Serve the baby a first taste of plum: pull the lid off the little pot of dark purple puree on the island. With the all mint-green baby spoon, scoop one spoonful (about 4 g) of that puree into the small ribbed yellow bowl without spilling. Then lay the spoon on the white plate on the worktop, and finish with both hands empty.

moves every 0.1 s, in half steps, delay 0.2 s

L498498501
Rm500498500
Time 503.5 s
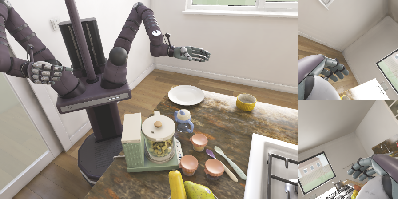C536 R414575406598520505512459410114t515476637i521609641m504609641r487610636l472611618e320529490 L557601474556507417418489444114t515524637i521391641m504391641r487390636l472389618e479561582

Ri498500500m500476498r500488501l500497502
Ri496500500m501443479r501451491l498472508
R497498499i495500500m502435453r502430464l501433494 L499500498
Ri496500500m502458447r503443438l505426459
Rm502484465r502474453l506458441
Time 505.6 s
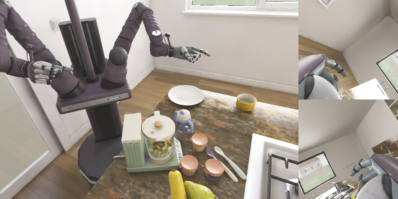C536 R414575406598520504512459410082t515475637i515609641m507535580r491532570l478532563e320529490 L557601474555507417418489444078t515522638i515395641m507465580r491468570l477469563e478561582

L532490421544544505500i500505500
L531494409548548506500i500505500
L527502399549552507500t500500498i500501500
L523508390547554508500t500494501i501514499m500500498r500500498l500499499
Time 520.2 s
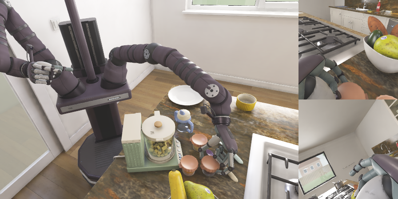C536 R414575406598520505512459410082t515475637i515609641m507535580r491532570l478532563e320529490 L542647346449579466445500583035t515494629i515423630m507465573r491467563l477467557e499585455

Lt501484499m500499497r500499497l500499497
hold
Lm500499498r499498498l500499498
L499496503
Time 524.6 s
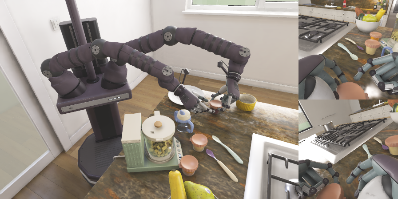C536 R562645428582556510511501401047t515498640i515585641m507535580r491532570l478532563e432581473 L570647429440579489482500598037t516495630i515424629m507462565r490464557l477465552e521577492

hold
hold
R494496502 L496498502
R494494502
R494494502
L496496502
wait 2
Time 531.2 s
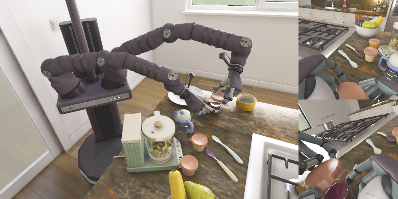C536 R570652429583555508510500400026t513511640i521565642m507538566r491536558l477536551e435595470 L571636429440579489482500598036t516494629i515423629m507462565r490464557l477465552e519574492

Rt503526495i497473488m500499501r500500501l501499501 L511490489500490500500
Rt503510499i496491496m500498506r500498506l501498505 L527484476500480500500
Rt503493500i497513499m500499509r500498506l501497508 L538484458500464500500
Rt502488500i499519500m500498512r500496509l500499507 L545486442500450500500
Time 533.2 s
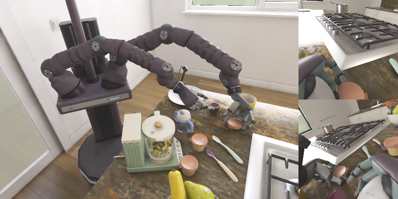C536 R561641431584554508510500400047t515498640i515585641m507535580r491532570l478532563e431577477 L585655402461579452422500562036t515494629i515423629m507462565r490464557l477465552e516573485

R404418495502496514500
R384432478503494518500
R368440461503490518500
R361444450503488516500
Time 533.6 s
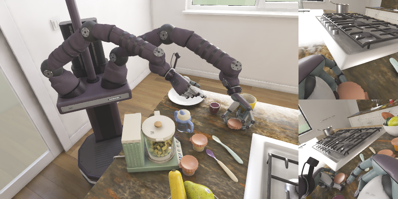C536 R550626434582557509510501401047t515498640i515585641m507535580r491532570l478532563e421560479 L585656402461579452422500562036t516494628i515423629m507462565r490464557l477465552e516573485

R361446444502486510500
R361448440501486506500
R360452436498488501500
R359454434497488497500
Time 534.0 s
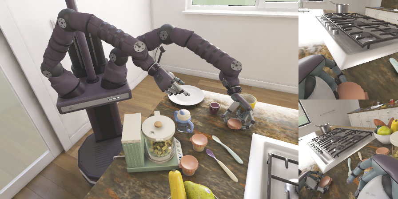C536 R529617427576563514515504401047t515498640i515585641m507535580r491532570l478532563e403544468 L585656402461579452422500562036t516494628i515423629m507462565r490464557l477465552e516573485

R359460434497490493500 Lt499485499
R358464432496492491500
R356468433497494488500
R355472436496496486500
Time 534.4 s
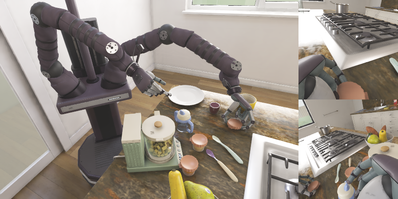C536 R507610417576563518521502402047t515498640i515585641m507535580r491532570l478532563e382535459 L585656402461579452422500562036t516494628i515423629m507462565r490464557l477465552e516573485

R353478441496498484500e378486484
R351482446496500484500e386488497
R348486449495502483500e390490508
R346488455497504482500
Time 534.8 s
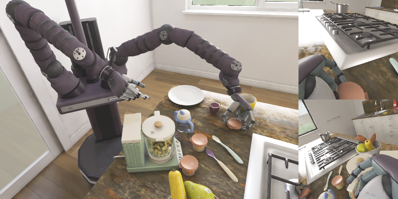C536 R484605406580558518523499403047t515498640i515585641m507535580r491532570l478532563e362531456 L585656402461579452422500562036t515494628i515423629m507462565r490464557l477465552e516573485

R345492462496504480500
R348492469498506479500
R365494475497504482500
R392494481498504486500
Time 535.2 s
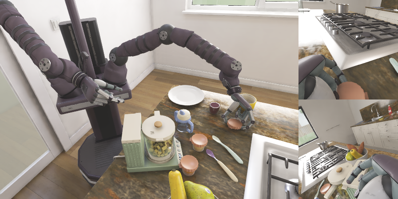C536 R460602398585550515521494402047t515498640i515585641m507535580r491532570l478532563e344529458 L585656402461579452422500562036t515494628i515423629m507462565r490464557l477465552e516573485

R430496489
hold
R487500501501500497500
R496500502
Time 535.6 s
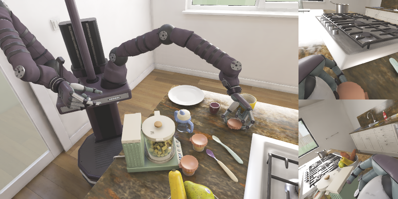C536 R442601394590542512517491402047t515498640i515585641m507535580r491532570l478532563e334529463 L585656402461579452422500562036t515494628i515423629m507462565r490464557l477465552e516573485

hold
hold
L498498501t499492500i501508498
Lt501500500i500501500
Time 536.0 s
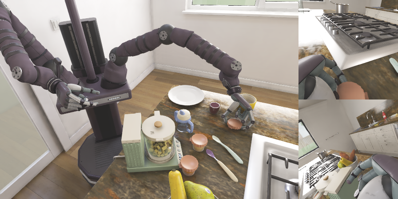C536 R440601394590541512517491402047t515498640i515585641m507535580r491532570l478532563e334529463 L585656402461579452422500562036t515494628i515423629m507462565r490464557l477465552e516573485

L498494501t499501503i500498504
L496490502t500504507i500496507
L496482502t498504508i500496507
L496474500t500503505i500497505
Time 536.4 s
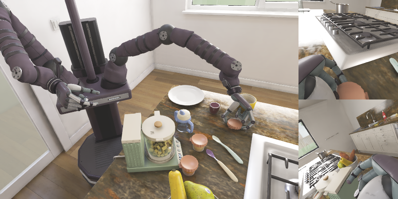C536 R440601394590541512517491402047t515498640i515585641m507535580r491532570l478532563e334529463 L585656402462579452422500562039t516496629i515422630m507462565r490464557l477465552e516573485

L496454495500498500500t499502502
L494436485497496497500t498501500m500501502r500501502l500501502
L489436453491488495500t499500499i500499500m500501507r500502506l500502505e473468483
L480452417485480491500t499500500m500501507r501502506l500501506
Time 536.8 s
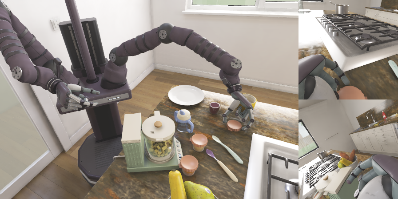C536 R440601394590541512517491402047t515498640i515585641m507535580r491532570l478532563e334529463 L585652402462579452422500562044t515499637i515417637m507462565r490464557l477465552e515571485

L474466383479472487500m500500507r501501507l500501506
L472476368478464483500t501500500m500501507r500502506l500501505
L471474367475458482500m500501506r500502505l500502504
L474470372475452482500m500501504
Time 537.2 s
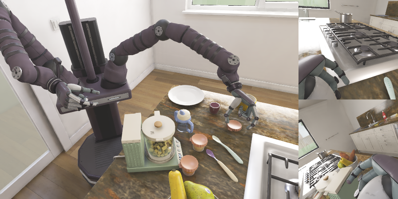C536 R440601394590541512517491402047t515498640i515585641m507535580r491532570l478532563e334529463 L583644391469576443417507555044t514499637i515417638m507464573r491466564l477467558e511567482

L476468388478444483500r500500502
L482468408481440486500r500500501l500500501
L487474434490436491500
L495480457494434496500
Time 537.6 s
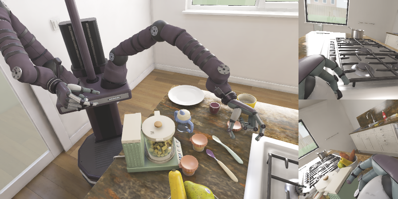C536 R440601394590541512517491402047t515498640i515585641m507535580r491532570l478532563e334529463 L581639369492570429407521531043t515499637i515416638m507465580r491468570l478469562e507566476

L498492481503434503500
L498502501509436511500
L496514517518440521500
L490522524521446528500
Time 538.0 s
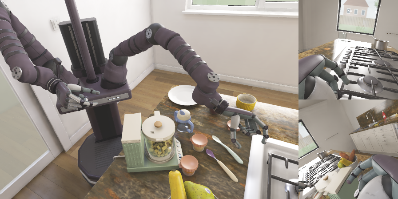C536 R440601394590541512517491402047t515498640i515585641m507535580r491532570l478532563e334529463 L581636360520566428403525496043t515499637i515416638m507465580r491468570l478468563e502567468

L482526523523454538500
L473524518523462544500
L464514507520474552500
L457504496515484557500
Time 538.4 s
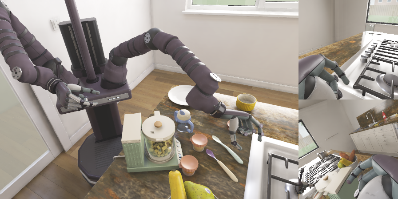C536 R440601394590541512517491402047t515498640i515585641m507535580r491532570l478532563e334529463 L581639363531576443407514467043t515499637i515416638m507465580r491468570l478468563e501572464

L456494488508494555500
L461490486504498546500
L474492489502502530500
L484494494
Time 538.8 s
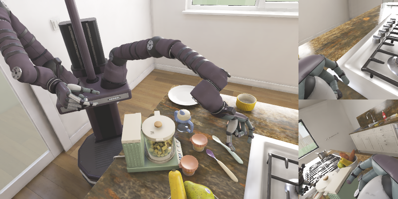C536 R440601394590541512517491402047t515498640i515585641m507535580r491532570l478532563e334529463 L574642364513588454411491456043t515499637i515416638m507465580r491468570l478468563e503581460

hold
hold
hold
L499500503500500500500t500498497i500506491
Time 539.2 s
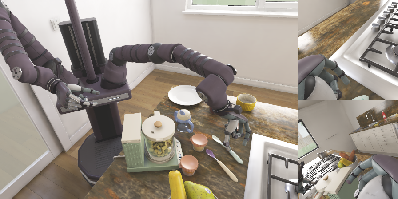C536 R440601394590541512517491402047t515498640i515585641m507535580r491532570l478532563e334529463 L570641362501589455412480456043t515499637i515416638m507465580r491468570l478468563e503586458

L498504501t500491488i500512485
L498510501499500503500t500488486i500511488
L497514499t500489490i501510495
L497516499t500491496
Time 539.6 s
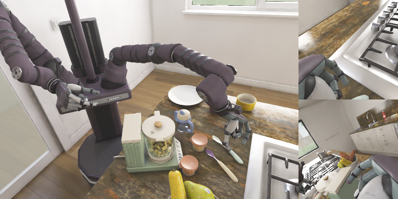C536 R440601394590541512517491402047t515498640i515585641m507535580r491532570l478532563e334529463 L570642362501589455412479456035t515495632i515424628m507465580r491468570l478468563e504586458

L497516499498498501500i500506500
L498516501499498503500t500497499
L498518501
L497518499499500503500t500499500
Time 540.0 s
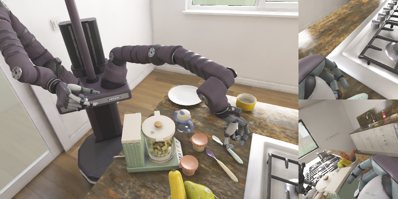C536 R440601394590541512517491402047t515498640i515585641m507535580r491532570l478532563e334529463 L570644362500589455413478456017t515482622i516435623m507465580r491468570l478468563e504588458

L497518499t500500501i500500499
L497516499498500501500t500499500i501503498m500500499r500500499l500500499
L497516499498500501500i500500499m500500501r501500500l501500500
L497518499499500503500m500500501r500500501
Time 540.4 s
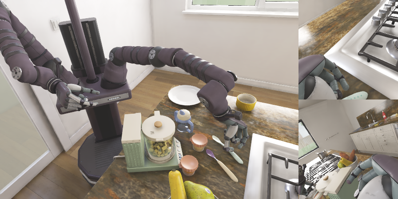C536 R440601394590541512517491402047t515498640i515585641m507535580r491532570l478532563e334529463 L570648361499589454413477456015t515480622i515436623m507465580r491468570l478468563e504590457

L497518499r500500501
L498520501i500500501l499500500
L498520501498500501500
L499520503
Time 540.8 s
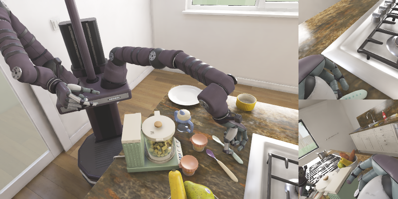C536 R440601394590541512517491402047t515498640i515585641m507535580r491532570l478532563e334529463 L570651361498589454414475456014t515480621i516437622m507465580r491468571l478468563e504592457

L499520503
L497518503
L498516501
hold
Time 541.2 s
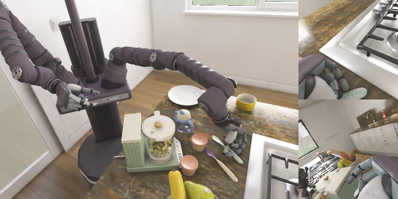C536 R440601394590541512517491402047t515498640i515585641m507535580r491532570l478532563e334529463 L570655361498588453414475456014t515480621i516437623m507465580r491468571l477468563e505593457

hold
Li500499500
hold
L496502502
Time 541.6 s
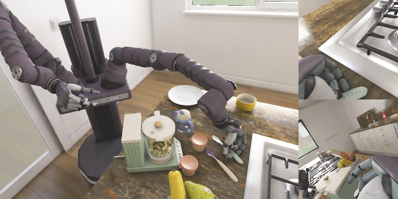C536 R440601394590541512517491402047t515498640i515585641m507535580r491532570l478532563e334529463 L570656361498588453414475456014t515480621i516437622m507465580r491468571l477468563e505594457

hold
Li499498501
hold
Lt501495500i500504501
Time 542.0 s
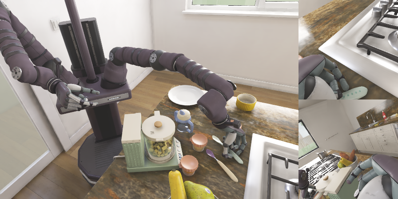C536 R440601394590541512517491402047t515498640i515585641m507535580r491532570l478532563e334529463 L570656361498588453414475456014t515480621i516437622m507465580r491468571l477468563e505594457

L496500502
L496498502i501505500
Lt500498500i500505500
Li500505500
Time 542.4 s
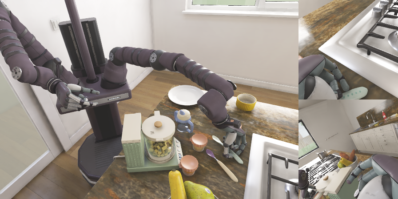C536 R440601394590541512517491402047t515498640i515585641m507535580r491532570l478532563e334529463 L571656361498588453414475456011t516477621i516438623m507465580r491468571l477468563e505594457

Lt500498500i500505500
Lt501497500i501506500
Lt501497500i501506499
Lt500500499i500501499r500500499
